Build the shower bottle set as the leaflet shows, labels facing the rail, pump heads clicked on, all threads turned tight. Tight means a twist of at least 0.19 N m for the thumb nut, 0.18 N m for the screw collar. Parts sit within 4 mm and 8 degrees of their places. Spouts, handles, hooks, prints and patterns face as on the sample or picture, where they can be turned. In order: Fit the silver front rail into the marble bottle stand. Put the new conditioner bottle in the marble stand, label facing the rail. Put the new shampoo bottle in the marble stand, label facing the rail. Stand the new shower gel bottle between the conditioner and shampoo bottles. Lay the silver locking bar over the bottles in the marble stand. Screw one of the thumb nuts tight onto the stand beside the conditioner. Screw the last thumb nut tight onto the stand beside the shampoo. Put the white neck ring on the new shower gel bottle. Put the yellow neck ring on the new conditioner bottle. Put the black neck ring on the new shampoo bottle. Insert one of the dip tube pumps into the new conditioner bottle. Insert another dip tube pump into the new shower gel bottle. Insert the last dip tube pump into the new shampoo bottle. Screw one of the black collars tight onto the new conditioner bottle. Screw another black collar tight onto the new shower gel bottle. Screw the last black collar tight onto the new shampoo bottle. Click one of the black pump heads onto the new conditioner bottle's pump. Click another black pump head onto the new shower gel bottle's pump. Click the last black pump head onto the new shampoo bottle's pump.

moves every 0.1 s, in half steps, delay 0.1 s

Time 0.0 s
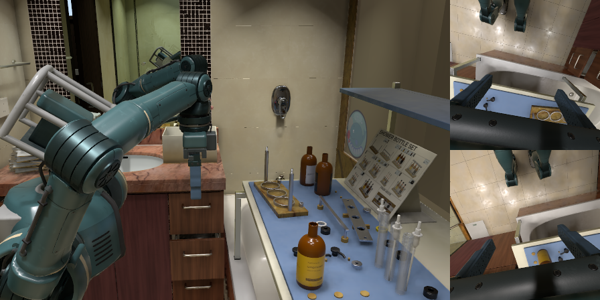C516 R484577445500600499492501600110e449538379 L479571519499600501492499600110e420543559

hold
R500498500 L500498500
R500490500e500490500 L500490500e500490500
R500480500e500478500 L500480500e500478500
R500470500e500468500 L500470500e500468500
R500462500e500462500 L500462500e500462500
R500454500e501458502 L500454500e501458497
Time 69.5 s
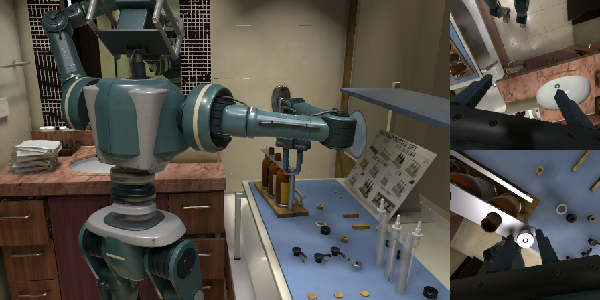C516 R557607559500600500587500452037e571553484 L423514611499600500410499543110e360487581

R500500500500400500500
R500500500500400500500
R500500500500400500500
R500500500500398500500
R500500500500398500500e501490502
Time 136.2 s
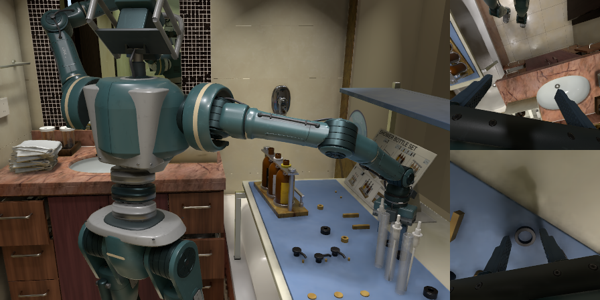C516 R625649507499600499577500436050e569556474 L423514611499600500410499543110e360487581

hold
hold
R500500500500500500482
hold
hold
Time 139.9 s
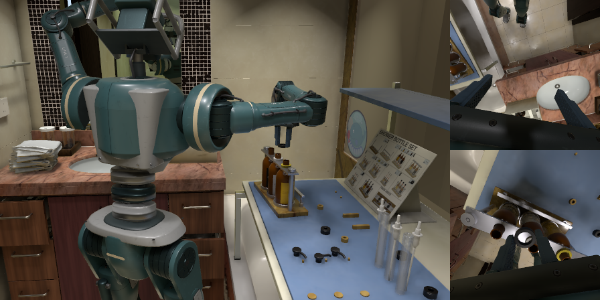C516 R553598604500600499577500436035e563548529 L423514611499600500410499543110e360487581

R469508534
R482506519
R493504508
hold
hold
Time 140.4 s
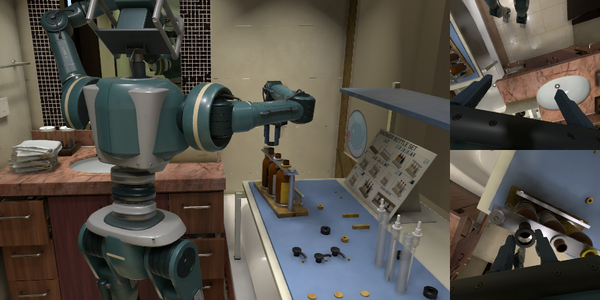C516 R545599613500600499577500436035e558548538 L423514611499600500410499543110e360487581

hold
R502506499502498499500
R501514497
R499522498503500501500
R500526500
R500526500
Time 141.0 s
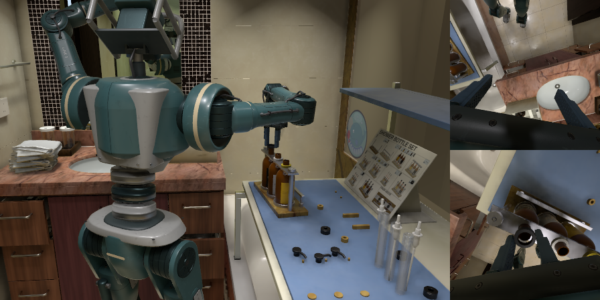C516 R545602613500600501577501436035e558550537 L423514611499600500410499543110e360487581

R500526500
R500522500
R500514500
R500508500
hold
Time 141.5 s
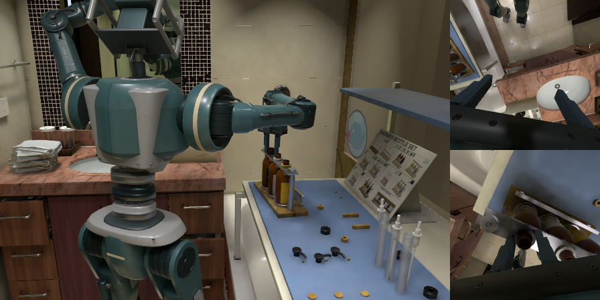C516 R545608613499600501577501436035e558553537 L423514611499600500410499543110e360487581

hold
R500502500500500500512
hold
hold
hold
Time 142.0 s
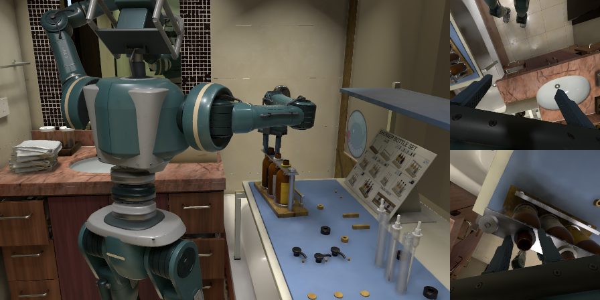C516 R545608613499600501577501436047e558553537 L423514611499600500410499543110e360487581

R501488497
R503470497
R506456489
R508450474
R516450453
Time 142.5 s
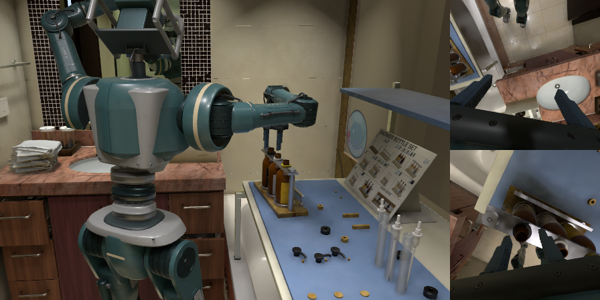C516 R546601611500600501577501436047e559551536 L423514611499600500410499543110e360487581

R524454434
R531462420
R537472413498500501500
R541482408
R543490407
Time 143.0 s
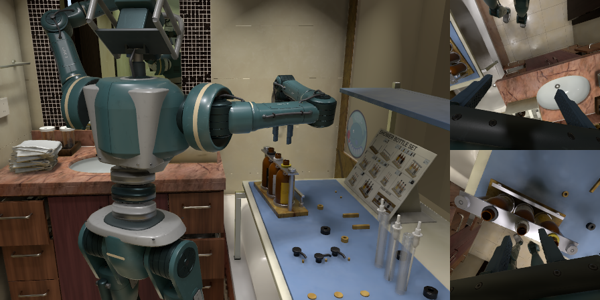C516 R554591590500600501577501436047e568547518 L423514611499600500410500543110e360487581

R546494408498500501500
R549498407
R550500408496500500500
R551502410
R552504412
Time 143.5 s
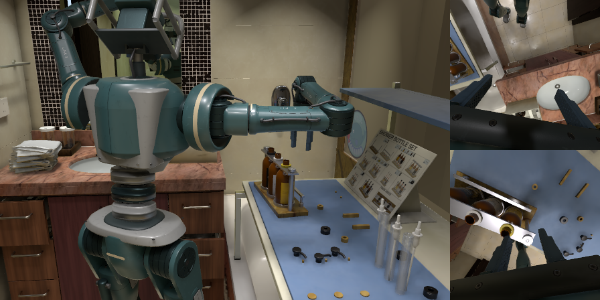C516 R566590564499600500577500436047e572547492 L423514611499600500410500543110e360487581

R553504409
R553504409
R549504411
R549504411498500501500
R549506411
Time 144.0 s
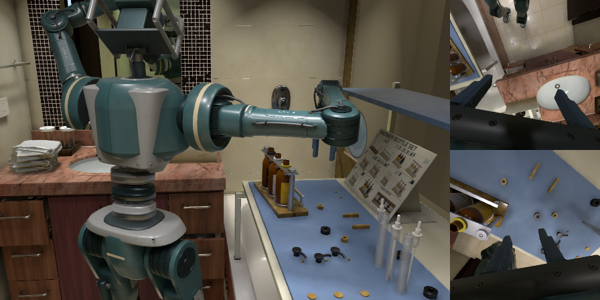C516 R580591539499600499577500436047e567547467 L423514611499600500410500543110e360487581

R548506409
R549506407e468500435
R548506407e469506442
R547506410
R547508410
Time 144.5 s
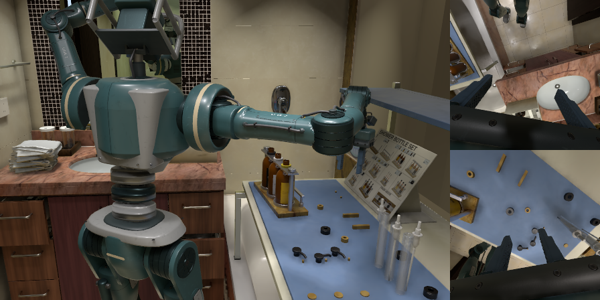C516 R593592513499600499577500436047e558547449 L423514611499600500410499543110e360487581

R546510408
R543510412
R536510421
R528510436
R520512458
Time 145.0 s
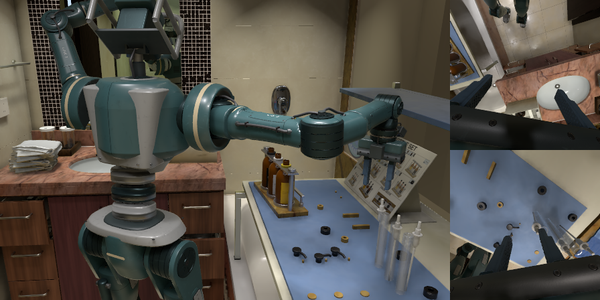C516 R604595489499600499577500436047e549546439 L423514611499600500410499543110e360487581

R511510477
R505506491
hold
R500500500
hold
R500504500499500498480
R498514501e499508498
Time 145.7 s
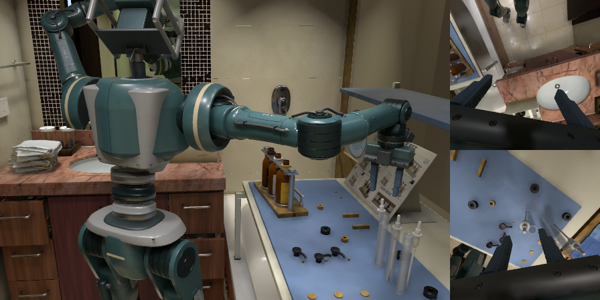C516 R606597485499600499577500436047e547545437 L423514611499600500410499543110e360487581

R497524499497500499500
R500530500
R500532500
R500534500
R500530500
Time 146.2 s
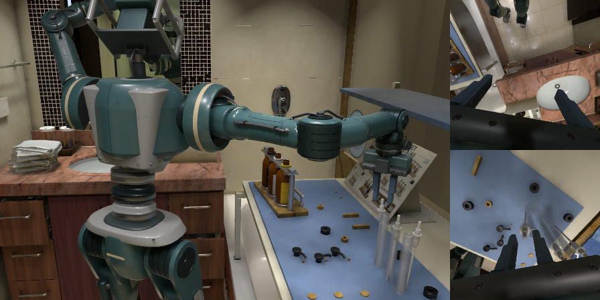C516 R606603484500600497577498436027e547546437 L423514611499600500410499543110e360487581

R500522500
R500514500
hold
hold
hold
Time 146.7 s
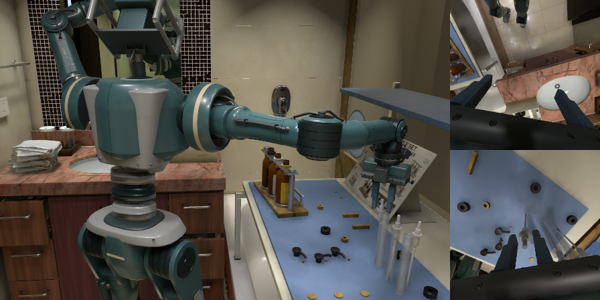C516 R605608484500600497577498436027e548546437 L423514611499600500410499543110e360487581

R500500500500500500481
hold
hold
hold
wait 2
R500490500
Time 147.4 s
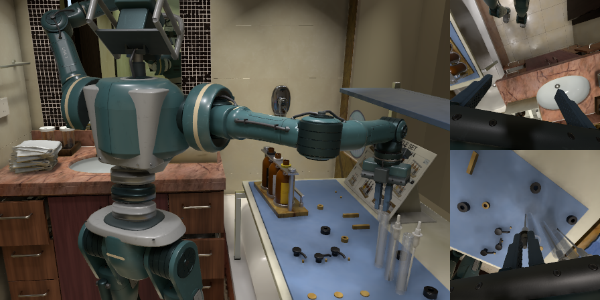C516 R605608484500600497577498436011e548546437 L423514611499600500410499543110e360487581

R500470500
R500446500
R500424500e500502500
R500408500e504504505
R500398500e506490508
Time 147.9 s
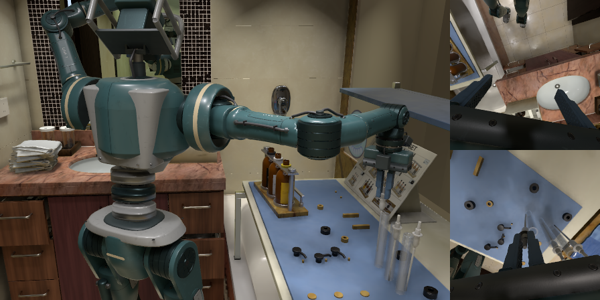C516 R606597484500600497577498436011e547546437 L423514611499600500410499543110e360487581

R500400500e507472510
R500412500e508466512
R499430503e504468509
R497452503500500500500e503474507
R488480512e496476500
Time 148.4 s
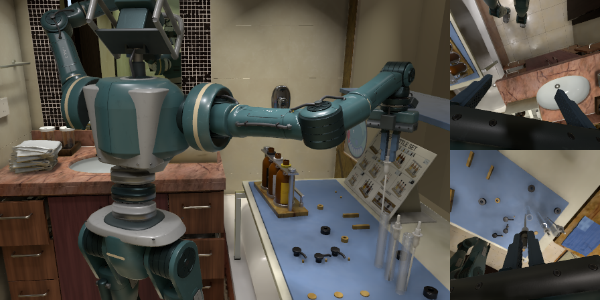C516 R606572485500600497577498436011e549539440 L423514611499600500410499543110e360487581

R475506527e489470494
R461524544e487464495
R450536558e494472501
R447540571e507492510
R449540581
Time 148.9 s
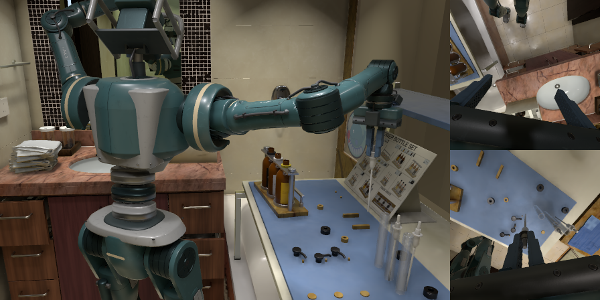C516 R597575494500600497577498436011e548531440 L423514611499600500410499543110e360487581

R454538587
R461532591
R467522595502500499500
R475514598
R481506601503500501500
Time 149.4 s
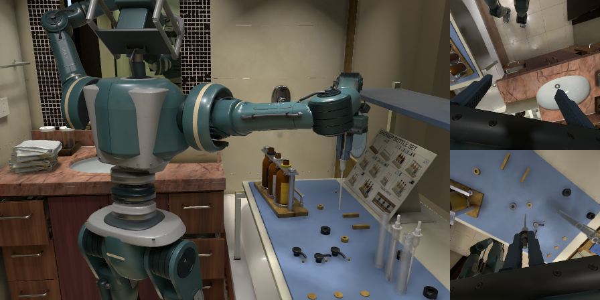C516 R586584519500600498577499436011e557537450 L423514611499600500410499543110e360487581

R486496603
R490482602502500499500e541558607
R493468598e529544615
R488456594e519518608
R480450586502500499500e511488596
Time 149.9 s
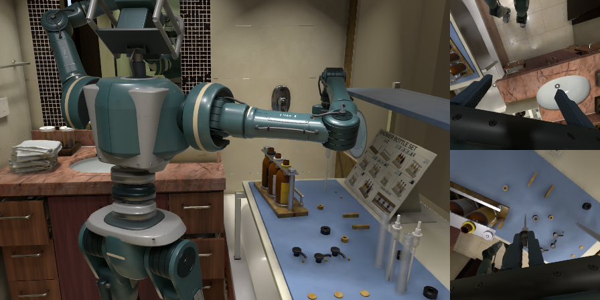C516 R583581547500600499577499436011e570552477 L424514611499600500410499543110e360487581

R471442575e505462577 Le501500502
R459440563e498448563 Le502500504
R443442553e495444551
R431450541e492450541
R424460531e492460535
